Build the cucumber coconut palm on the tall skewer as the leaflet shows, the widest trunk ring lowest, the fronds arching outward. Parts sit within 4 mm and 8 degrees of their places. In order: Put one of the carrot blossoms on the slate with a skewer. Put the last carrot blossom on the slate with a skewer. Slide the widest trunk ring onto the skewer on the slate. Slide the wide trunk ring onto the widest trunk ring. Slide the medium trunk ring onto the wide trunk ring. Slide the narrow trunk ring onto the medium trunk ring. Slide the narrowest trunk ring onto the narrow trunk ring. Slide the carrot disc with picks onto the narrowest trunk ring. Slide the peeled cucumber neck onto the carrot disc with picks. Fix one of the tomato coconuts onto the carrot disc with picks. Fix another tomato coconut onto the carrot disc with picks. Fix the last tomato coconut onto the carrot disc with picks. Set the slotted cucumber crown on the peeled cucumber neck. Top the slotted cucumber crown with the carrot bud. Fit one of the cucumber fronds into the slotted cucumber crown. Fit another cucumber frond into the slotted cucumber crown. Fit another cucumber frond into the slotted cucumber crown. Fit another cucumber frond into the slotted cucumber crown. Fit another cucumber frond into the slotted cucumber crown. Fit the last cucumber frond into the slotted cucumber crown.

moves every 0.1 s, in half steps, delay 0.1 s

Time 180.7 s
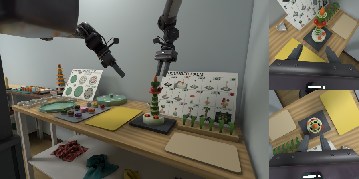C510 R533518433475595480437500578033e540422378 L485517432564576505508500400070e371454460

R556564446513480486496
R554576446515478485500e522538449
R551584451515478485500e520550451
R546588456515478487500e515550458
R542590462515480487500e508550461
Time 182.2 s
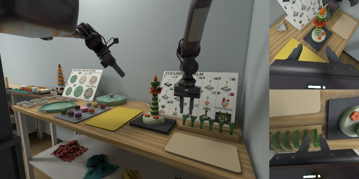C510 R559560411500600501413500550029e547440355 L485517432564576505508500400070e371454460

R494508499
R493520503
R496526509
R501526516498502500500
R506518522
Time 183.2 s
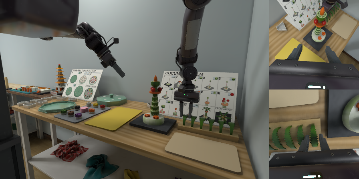C510 R562567418500600500414500551029e544445366 L485517432564577505508500400070e371454460

hold
R496496499500500500493
hold
hold
hold
hold
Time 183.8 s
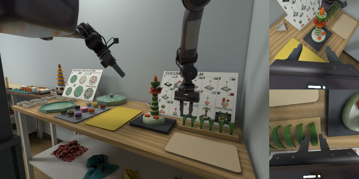C510 R562567419500600500414500551028e544446367 L485517431564576505508500400070e371454460

hold
R498498498
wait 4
R499498496
hold
hold
hold
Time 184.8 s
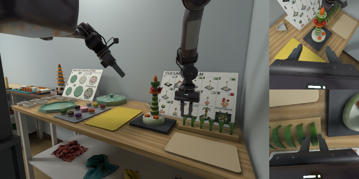C510 R562567419500600500414500551025e544446366 L485517432564576505508500400070e371454460

R498486498
R498472498
R496452499e506470491
R493436503500496500500
R484428511500486500500
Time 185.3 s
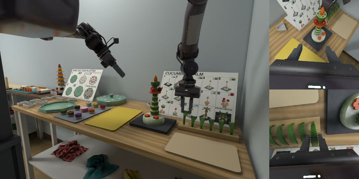C510 R562560419500600500414500550025e545442364 L485517431564577505507500400070e371454460

R469426520500474500500
R457422530500462500500
R450418537500454500500
R447416538500450500500e497460516
R445416538500450500500e494460521
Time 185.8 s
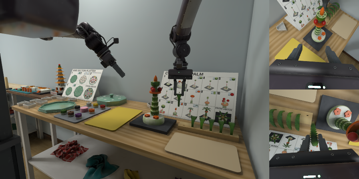C510 R553539426500600501402500520025e547432361 L485517432564576505508500400070e371454460

R445416538500450500500e491460525
R445416538500450500500e488460528
R445416538500450500500e485460532
R445416538500450500500e483460533
R443416538500448500500e481462535
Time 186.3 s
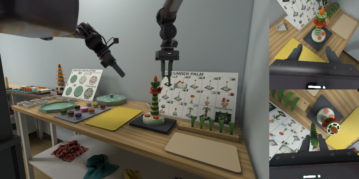C510 R538516437500600501404500472025e544421366 L485517432564576505508500400070e371454460

R438420534500448502500e479462533
R425436520500446502500e480466531
R413458505500444500500e483472523
R415482489500450500500e489484516
R423504476500458500500e494496511
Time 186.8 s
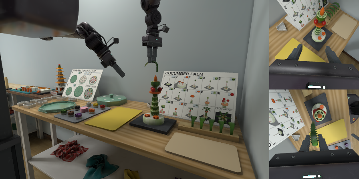C510 R519500442499600501430500428025e540411372 L485517432564576505508500400070e371454460

R452526474500470500500e501508504
R483540474500480502500e507516497
R502540480500488502500e507516495
R509528487
R505512493
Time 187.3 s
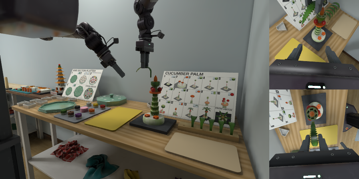C510 R512508437498600501448500415025e540412372 L485517432564577505508500400070e372454460

hold
hold
hold
hold
hold
R503504496500500498500
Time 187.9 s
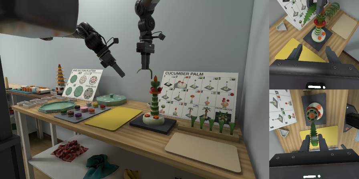C510 R512509436498600501447500415025e541413371 L485517432564576505508500400070e371454460

R505510495
R503514495500500498500
R499514496
R498516498
R498516500
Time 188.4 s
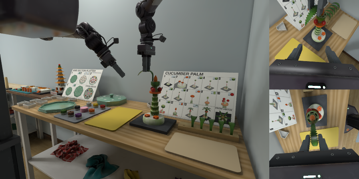C510 R514512435499600501447501415025e541415371 L485517431564577505508500400070e372454460

R496514499
R496512499
hold
R496500497
hold
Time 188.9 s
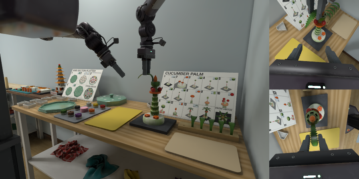C510 R514516436500600501447500415025e541416373 L485517432564577505508500400070e371454460

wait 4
R496498499
hold
hold
hold
R498500500500500500505
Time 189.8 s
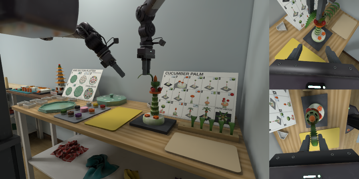C510 R513516436500600501447501415025e541416373 L485517432564576505508500400070e371454460

hold
hold
hold
hold
hold
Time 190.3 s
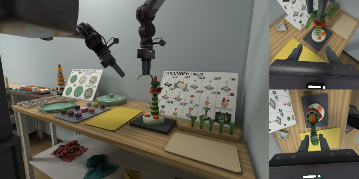C510 R514516436499600501447500415030e541416373 L485517432564577505508500400070e371454460

R496490497
R496476497
R498464498
R503454495
R519464486
R540488475e511496467
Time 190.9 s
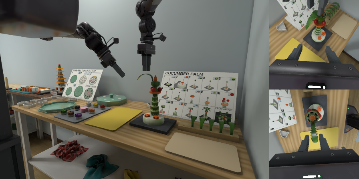C510 R514509435499600501447501415030e542414370 L485517432564576505508500400070e371454460

R561512461e515506456
R577524452e520518443
R584532447e518524442
R584534447e512522449
R568530457e510526459
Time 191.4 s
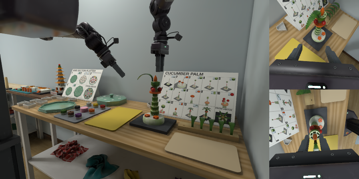C510 R532512425499600501447500415030e546417356 L485517431564576505508500400070e371454460

R547526471e507526473
R529522479e505522485
R522516484e502512490
R531522480502510498500e501510484
R547536471504522499500e503530476
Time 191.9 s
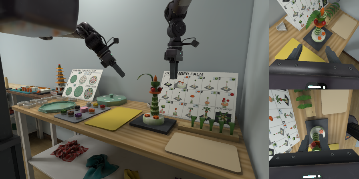C510 R545520417499600501447500415030e548423347 L485517432564576505508500400070e371454460

R561548461504540499500e502538468
R572556455506558499500e503538466
R576556456507568497500
R572552457507566495500
R558544467507556495500
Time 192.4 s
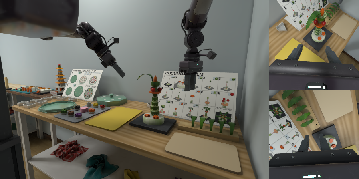C510 R563533407501600505417504445030e548431338 L485516431564576505508501400070e371454460

R542530474505542495500
R528520481503528496500
R519514487502518498500
R524516484503522496500
R537526477503536495500
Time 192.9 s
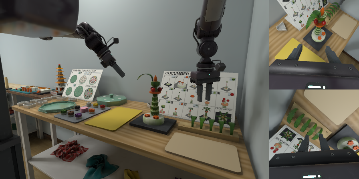C510 R575542401507599508403508478030e548434335 L485517432564576505508500400070e371454460

R554540466503550495500
R568550457504562493500
R570552455502564492500
R563546460502558492500e502522541
R549534471501544494500e499520536
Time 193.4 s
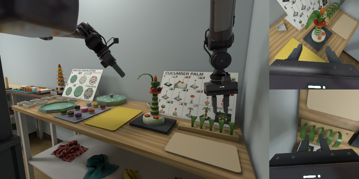C510 R591554392515599505405513527030e548438339 L485517431564577505508500400070e371454460

R531518480501530496500e499518526
R513508488501516496500e499510516
R503502495
R499498496
R496496497500500500500
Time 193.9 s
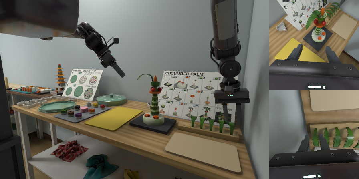C510 R599560387519598501415516550030e548441344 L485517431564576505508500400070e371454460

hold
R498504500
R500516500
R503524505
R508526512502498500500
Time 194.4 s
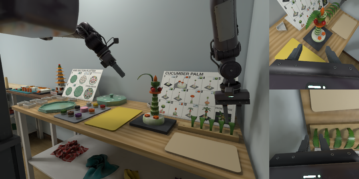C510 R599562387519598501415516550030e548442345 L485517431564576505508500400070e371454460

R509522518
R511512525
R513502525
R512498523
R505498513
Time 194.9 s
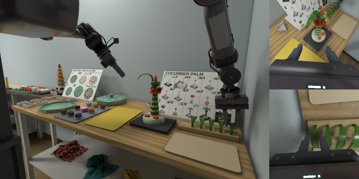C510 R603567393518598502414515549030e546448354 L485517432564577505508500400070e371454460

hold
R498496500
R498496500500500500493
hold
hold
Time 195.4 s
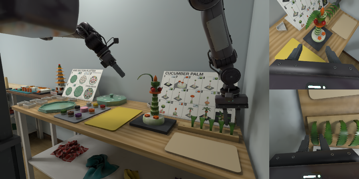C510 R604567395518598502414515549030e545449357 L485517431564576505508500400070e371454460

hold
hold
hold
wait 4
R495496497
hold
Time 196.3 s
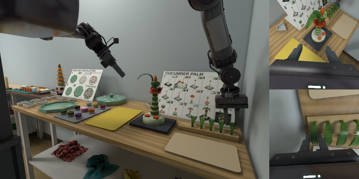C510 R604567395518598502414515549025e545449357 L485517432564577505508500400070e371454460

hold
hold
R496484499
R496470499
R496450499
R492438498500496500500
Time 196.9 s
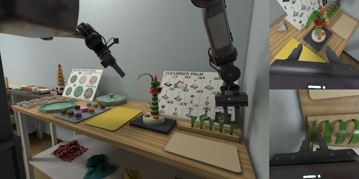C510 R604564395518598502414515549025e546447355 L485517432564577505508500400070e371454460

R475442503500484500500
R453452509500468500500
R432456515500452500500
R416456520500440498500
R405454524500432498500
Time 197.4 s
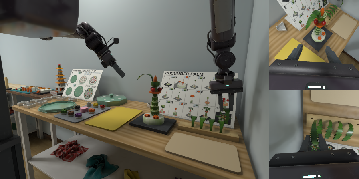C510 R595550397518598506405516528025e548437342 L485517431564576505508500400070e371454460

R402452523500430500500
R402454523500428500500
R402454523500428500500
R402454523500430500500
R400454523500430500500
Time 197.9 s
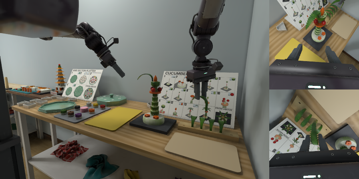C510 R569538403512598517409517463025e546434327 L485517431564576505508500400070e371454460

R400452521502430500500
R400452521502430502500
R400454521500430502500
R400454521500430500500
R400454521502430500500
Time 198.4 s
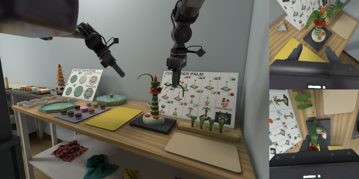C510 R542525409499598521452518414025e546433324 L485517431564576505508500400070e371454460

R400452521502428502500e508484540 Le502500500
R400452519500430502500e510476553
R405454518500432500500
R417462516500440500500
R436468516502450502500
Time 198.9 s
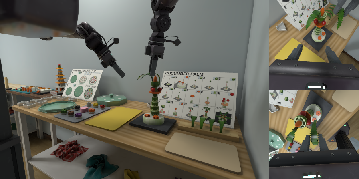C510 R515513415486598516516519403025e548429335 L485517432564577505508500400070e371454460

R469480520502460502500
R501490525500472502500e500482539
R518498522500486502500
R521500516500494500500
R511502506
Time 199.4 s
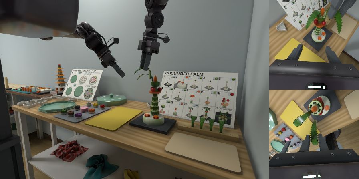C510 R510508421480597511546519413025e548425345 L485517432564576505508500400070e372454460

R502498500
hold
hold
R502506502502500498500
R505512505503502496500
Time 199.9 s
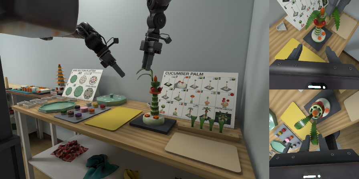C510 R511508422480597510547519414025e548425346 L485517431564576505508500400070e371454460

R503514505
R500516502
R498516500
R496516497
R496514497
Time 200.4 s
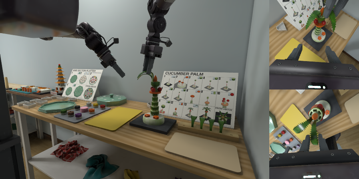C510 R513513423481598512546519414025e548426347 L485517432564577505508500400070e371454460

R496514497
hold
hold
hold
hold
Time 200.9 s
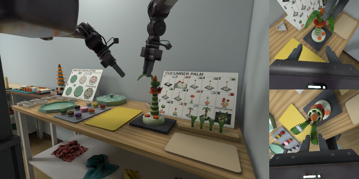C510 R513516423481598512547519414025e548427347 L485517432564577505508500400070e371454460

R498498500500500500505
hold
hold
hold
hold
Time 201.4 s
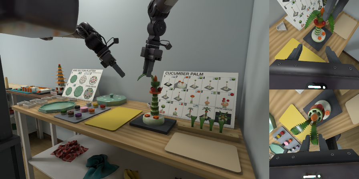C510 R513516423481598512547519414027e548427347 L485517432564577505508500400070e371454460

hold
R496492499
R496480499
R498466498
R501454496500504500500
